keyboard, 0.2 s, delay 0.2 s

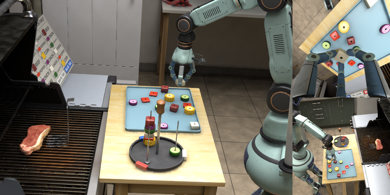R 187 756 1580, -1 100 1, -93 -1 -36, 31, tips 0 -22 146, 22 12 146, -21 12 146. Base. Camera 1832, 3 47 88, 100 -6 0

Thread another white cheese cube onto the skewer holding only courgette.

> a4 r13 s45 e3 x15
